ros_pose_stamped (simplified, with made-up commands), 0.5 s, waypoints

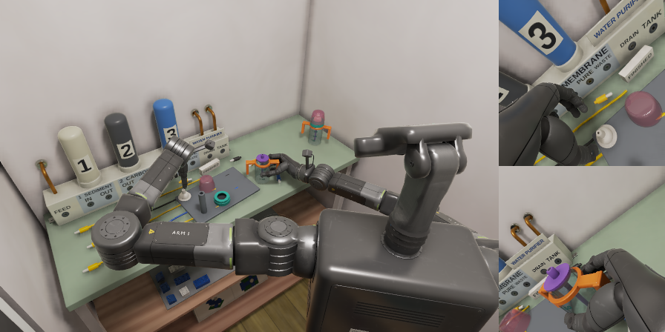R 520 329 917, -19 94 -30, 98 20 0, 51, tips 15 12 124, 21 77 125, 4 78 125, -12 76 121, -28 73 109. L 369 588 956, 0 0 -100, -77 -64 0, 49, tips 15 -14 125, 24 -79 125, 7 -79 125, -10 -40 66, -22 -40 59. Base. Camera -383 198 1703, 75 15 -65, 19 -98 -1
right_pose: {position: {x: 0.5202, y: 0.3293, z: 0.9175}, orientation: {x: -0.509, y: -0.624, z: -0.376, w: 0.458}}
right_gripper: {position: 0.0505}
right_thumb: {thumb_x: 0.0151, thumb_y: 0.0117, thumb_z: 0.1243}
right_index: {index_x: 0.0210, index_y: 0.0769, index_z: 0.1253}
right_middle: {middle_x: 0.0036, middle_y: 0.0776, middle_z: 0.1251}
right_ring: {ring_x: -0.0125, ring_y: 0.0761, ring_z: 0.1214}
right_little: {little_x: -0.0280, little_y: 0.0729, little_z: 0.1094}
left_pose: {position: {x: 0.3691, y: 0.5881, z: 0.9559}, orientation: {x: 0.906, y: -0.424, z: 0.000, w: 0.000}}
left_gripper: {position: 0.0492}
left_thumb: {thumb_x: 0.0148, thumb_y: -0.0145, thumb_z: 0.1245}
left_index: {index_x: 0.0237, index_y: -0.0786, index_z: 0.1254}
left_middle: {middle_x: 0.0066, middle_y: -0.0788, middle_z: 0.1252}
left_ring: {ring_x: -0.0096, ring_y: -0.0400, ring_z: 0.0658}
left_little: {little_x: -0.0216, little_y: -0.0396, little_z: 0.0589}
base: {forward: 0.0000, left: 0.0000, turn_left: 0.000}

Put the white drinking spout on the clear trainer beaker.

right_pose: {position: {x: 0.5200, y: 0.3295, z: 0.9171}, orientation: {x: -0.510, y: -0.623, z: -0.375, w: 0.460}}
right_gripper: {position: 0.0355}
right_thumb: {thumb_x: 0.0161, thumb_y: 0.0367, thumb_z: 0.1203}
right_index: {index_x: 0.0206, index_y: 0.0655, index_z: 0.1233}
right_middle: {middle_x: 0.0042, middle_y: 0.0698, middle_z: 0.1232}
right_ring: {ring_x: -0.0120, ring_y: 0.0721, ring_z: 0.1207}
right_little: {little_x: -0.0279, little_y: 0.0727, little_z: 0.1094}
left_pose: {position: {x: 0.3685, y: 0.5884, z: 0.9325}, orientation: {x: 0.905, y: -0.425, z: 0.000, w: -0.001}}
left_gripper: {position: 0.0488}
left_thumb: {thumb_x: 0.0149, thumb_y: -0.0144, thumb_z: 0.1242}
left_index: {index_x: 0.0239, index_y: -0.0778, index_z: 0.1257}
left_middle: {middle_x: 0.0066, middle_y: -0.0789, middle_z: 0.1252}
left_ring: {ring_x: -0.0096, ring_y: -0.0400, ring_z: 0.0652}
left_little: {little_x: -0.0216, little_y: -0.0386, little_z: 0.0600}
base: {forward: -0.0001, left: -0.0001, turn_left: 0.000}
